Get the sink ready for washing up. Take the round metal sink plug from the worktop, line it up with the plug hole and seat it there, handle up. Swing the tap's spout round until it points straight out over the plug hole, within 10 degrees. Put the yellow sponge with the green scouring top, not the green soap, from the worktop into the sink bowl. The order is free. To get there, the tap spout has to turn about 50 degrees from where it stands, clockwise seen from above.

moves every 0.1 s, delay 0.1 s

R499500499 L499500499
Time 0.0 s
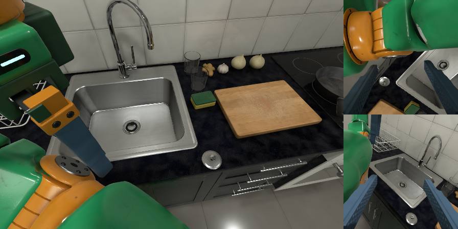C551 R536532258428530562560484578080e591563212 L471542278501600500418501558080e426509278

R499502499 L499502499
R499508499e500508500 L499508499e500508500
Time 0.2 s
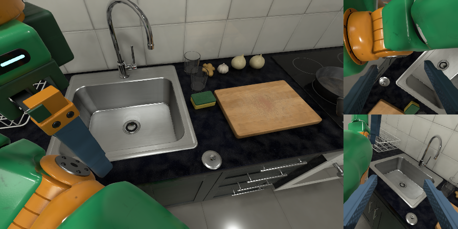C551 R536532258428530562560484578080e591563212 L471542278501600500418501558080e426509278

R500516500e500516500 L499516500e500516500
R500522500e500522500 L500522500e500521500
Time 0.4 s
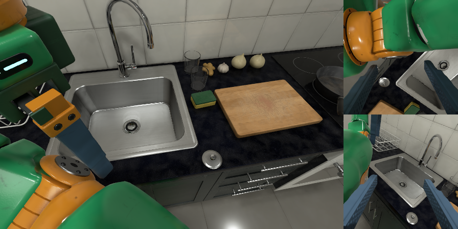C551 R536532258428530562560484578080e590562212 L471543278501600500418501558080e426508278

R499527500e498527500 L500527500e498524501
R499525499e499525500 L500525499e499523501
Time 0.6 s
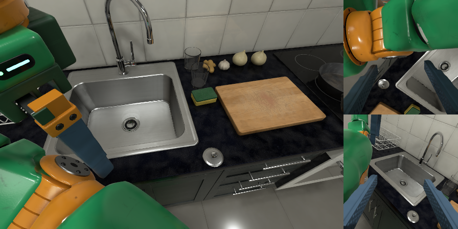C551 R536533258428530562560484578080e590562212 L471543278501600500418500558080e426508278

R499522499e500522500 L499522499e500522501
R500520499e501520500 L499520499e500521500
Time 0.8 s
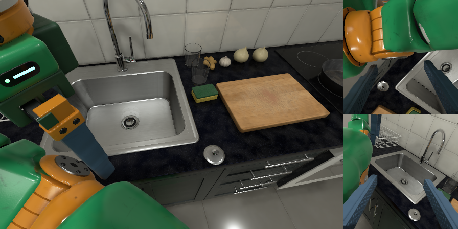C551 R536534258428530562560484578080e590564212 L471544278501600500418501558080e426508278

R499521499e500520500 L499521499e500521500
R499521499e500520500 L499520499e500520499
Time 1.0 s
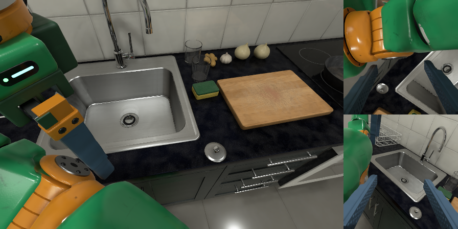C551 R536533258428530562560484578080e590563212 L471544278501600500418501558080e426508278

R499520499e500519500 L499520500e500520500
R500519499e501518500 L500519500e501520500
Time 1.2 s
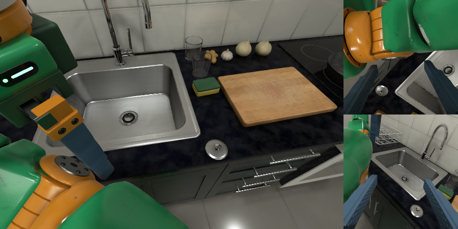C551 R536534258428530562560484578080e590564212 L470544278501600500418501558080e426508278

R500515500e502514500 L500515499e503519498
R500508500 L500508499
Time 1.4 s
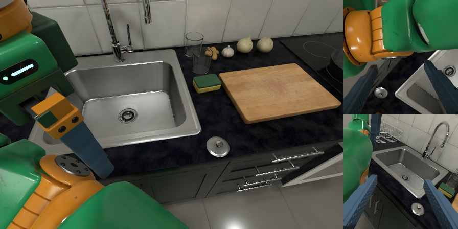C551 R536533258428530562560484578080e590563212 L471543278501600500418501558080e426508278

R499502499
hold
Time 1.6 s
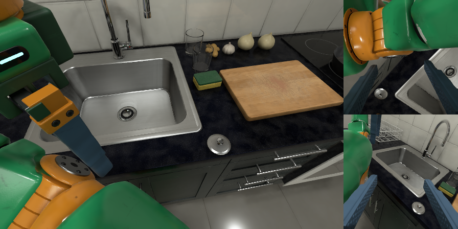C551 R536532258428531562560484578080e591563212 L471542278501600500418501558080e426509278

hold
hold
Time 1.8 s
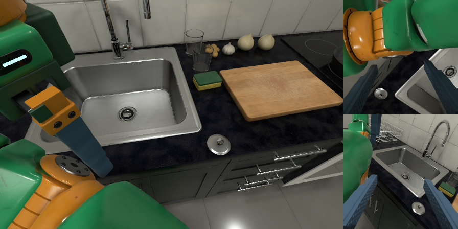C551 R536532258428530562560484578080e591563212 L471542278501600500418501558080e426509278

L502503502500496500465
L506507504500491499500
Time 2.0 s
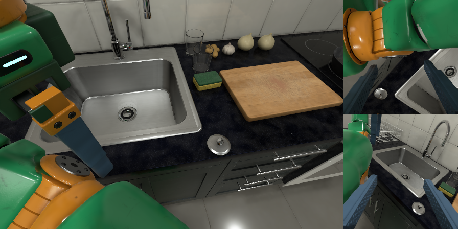C551 R536532258428530562560484578080e591563212 L471542278501600500418501557080e426509278

L510510506500486499500
L512512508500483499500
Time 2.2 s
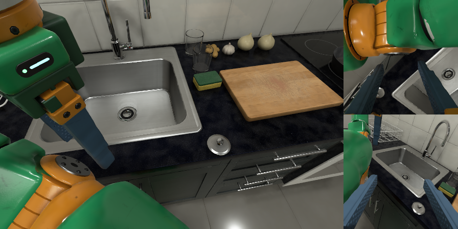C551 R536532258428530562560484578080e591563212 L473544279501600500414501551048e427508278

L513513508500481499500
L514514509500481498500
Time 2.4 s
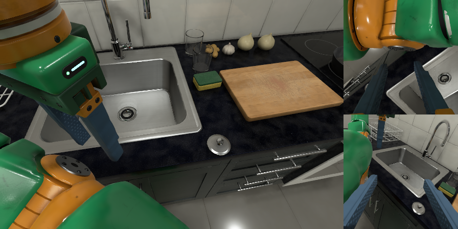C551 R536532258428530562560484578080e590563212 L475547281501600500408501539045e427508278

L514514509500481498500
L514514509501480498500e505498504
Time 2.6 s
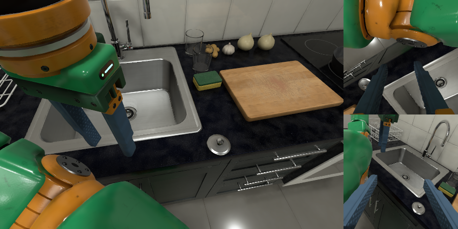C551 R536532258428530562560484578080e590563212 L478550283502600500403502526045e428507278

L514514509501480497500e505499508
L514514509500481497500e504500511
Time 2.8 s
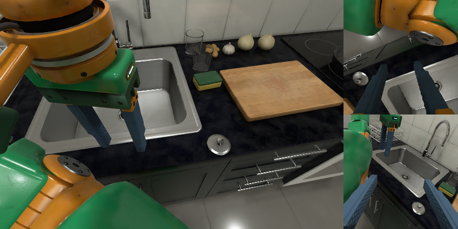C551 R536532258428531562560484578080e590563212 L481553285503600501401503511045e430505278

L514513509500481496500e505501514
L514513509500481496500e505502512
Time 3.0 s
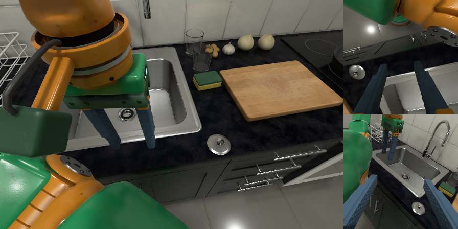C551 R536532258428530562560484578080e590563212 L484555287504600501400504501045e431505281

L514513509499480496500e505502512
L514513509499480496500e505501509
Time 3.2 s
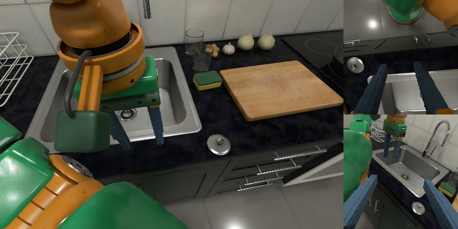C551 R536532258428531562560484578080e591563212 L488558289507600501402507483045e432505283

L515513509499481495500e504500508
L515513509499481495500e504501509
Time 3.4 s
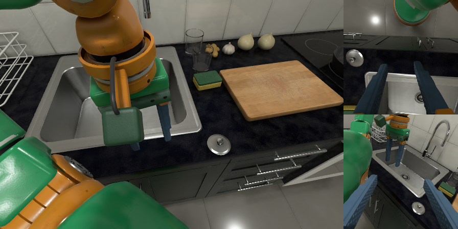C551 R536532258428530562560484578080e591562212 L491561291510600501406509469045e434505285

L514513509499481494500e504501508
L514513509499482494500e503502508
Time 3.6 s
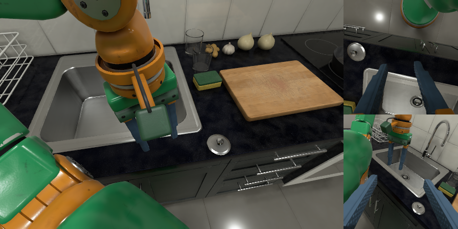C551 R536532258428530562560484578080e590563212 L493563293512599501410511459045e435505287

L514513509499482494500e504503509
L515513509498481493500e504502507
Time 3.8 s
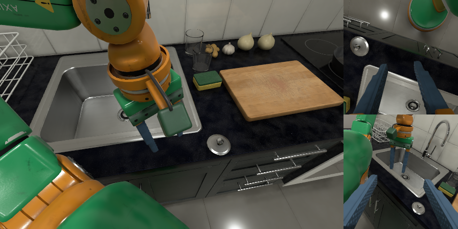C551 R536532258428530562560484578080e590563212 L496566295515599502416514447045e436506289

L514513509498481493500e504501506
L514512509497482493500e504503509
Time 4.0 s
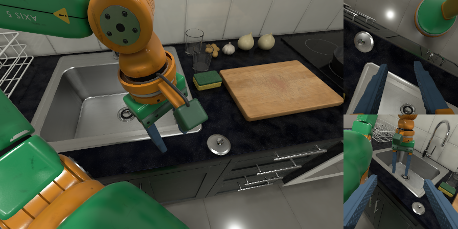C551 R536532258428530562560484578080e590563212 L501570297521598503428517433045e437506291

L514512509497482493500e504503509
L515512509497482492500e504504509
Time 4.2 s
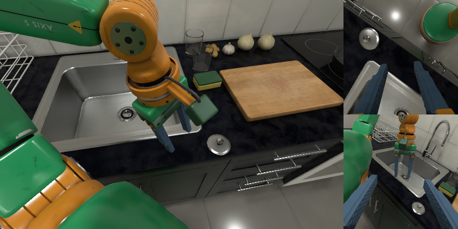C551 R536532258428530562560484578080e590563212 L504573299525597503438518424045e438506292

L514512509496482492500e503505509
L514512509496483492500e504504508
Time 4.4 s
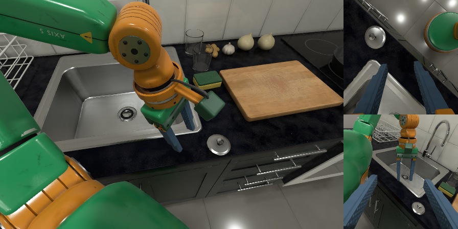C551 R536532258428530562560484578080e590563212 L507575301529596504450519416045e439507294

L514512509496483492500e505503507
L514512508495483491500e504505509
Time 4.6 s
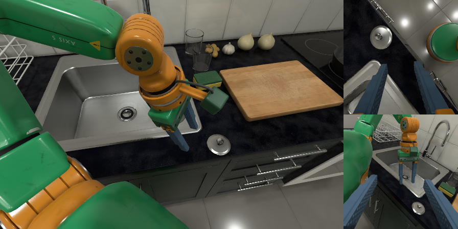C551 R536532258428530562560484578080e590563212 L510578303534594505461518410045e440508296

L514511508495483491500e504504508
L514511509495483491500e505505508
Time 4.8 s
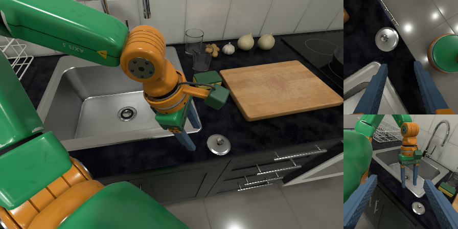C551 R536532258428530562560484578080e590563212 L513581305539592505474516405045e441509298

L514511509494484490500e505506509
L514511509494484490500e504507510
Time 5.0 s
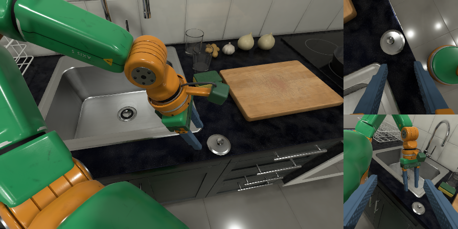C551 R536532258428530562560484578080e590563212 L517583307544590506487513402045e443509300

L514511509494485490500e505508511
L513510508494486491500e505509510
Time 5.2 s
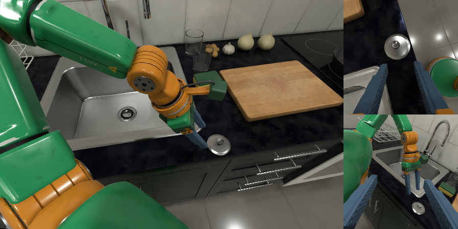C551 R536532258428530562560484578080e590563212 L520586309549587507499509400045e443511302

L510507507494489492500e503507508
L506505505496492494500e502506506
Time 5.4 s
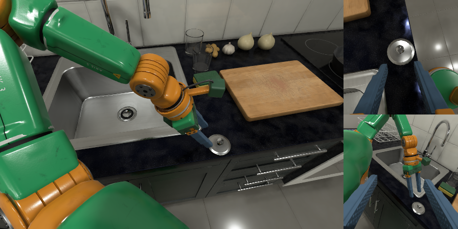C551 R536532258428530562560484578080e590562212 L522588310554584508509503400045e445513304

L503502502e501504504
hold
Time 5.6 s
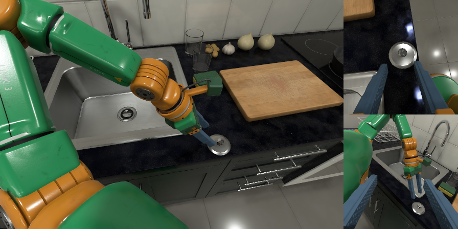C551 R536532258428530562560484578080e590563212 L523589311556582508513500401045e445514305

L499500499500500500500
hold
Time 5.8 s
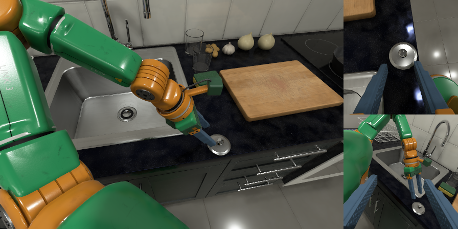C551 R536532258428530562560484578080e590563212 L524589311557582508514500401045e445515306

hold
hold
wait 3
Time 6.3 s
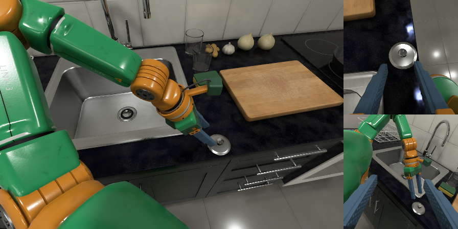C551 R536532258428530562560484578080e590563212 L524589311557582508514500401045e445515306

hold
L505506499e508502505
L511513500e516506511
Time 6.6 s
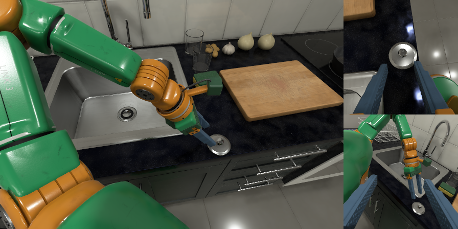C551 R536532258428530562560484578080e590563212 L524589311557582508514500401045e445515306

L514517501500499500500e519512515
L515517501e519515516
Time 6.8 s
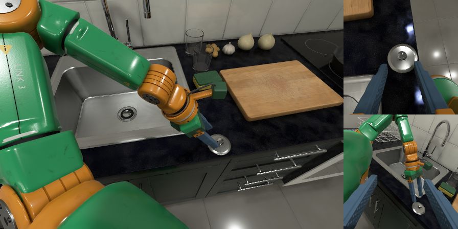C551 R536532258428530562560484578080e591563212 L527592312556582508514500401045e448516308

L515516500e518514513
L512514499501500499500
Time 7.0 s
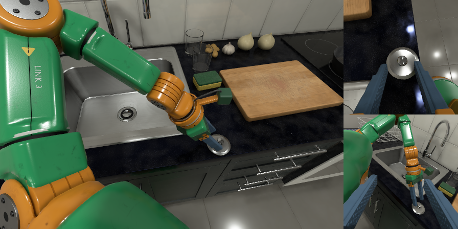C551 R536532258428530562560484578080e590563212 L530595312556582508514500401045e452519311

L507508499
hold
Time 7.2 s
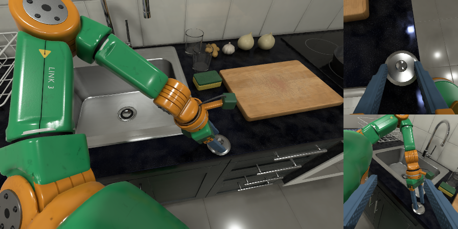C551 R536532258428531562560484578080e590562212 L532598311556582508514500401045e456521313

hold
L499500500500500500460
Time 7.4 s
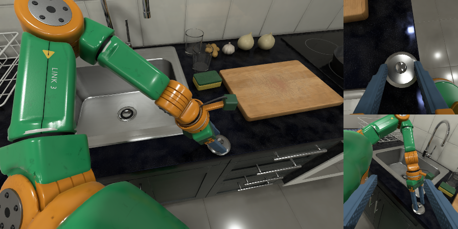C551 R536532258428530562560484578080e590562212 L533599311557582508514500401045e457522314

L499500500500500500460
L499500500500500500461
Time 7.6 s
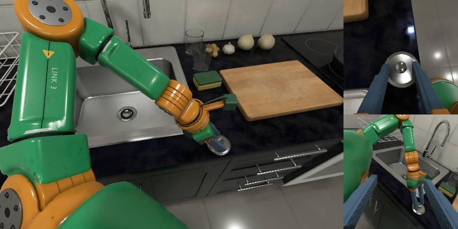C551 R536532258428530562560484578080e590562212 L533599311557582508514500401039e457522314

hold
hold
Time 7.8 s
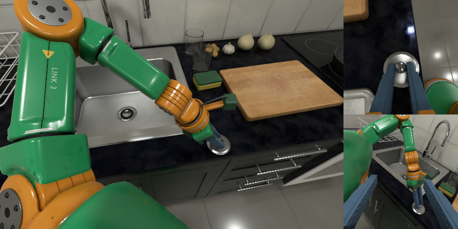C551 R536532258428530562560484578080e590562212 L533599311556582508514500401019e457522314

hold
L498488500e494495497
L495476503500498500500e487491493
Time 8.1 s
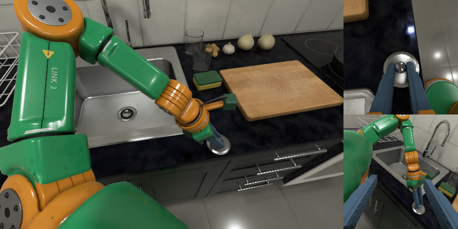C551 R536532258428530562560484578080e590562212 L533599311556582508514500401019e457522314

L486472512500492500500e477492490
L476474522500487500500
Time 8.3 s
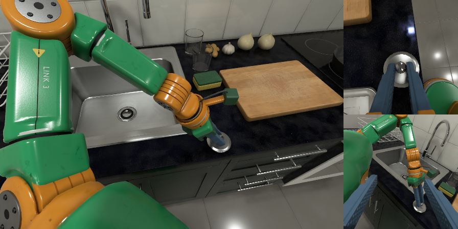C551 R536532258428530562560484578080e590563212 L532594312556582509515500401019e454520312

L469482528500484500500
L466492532500481500500
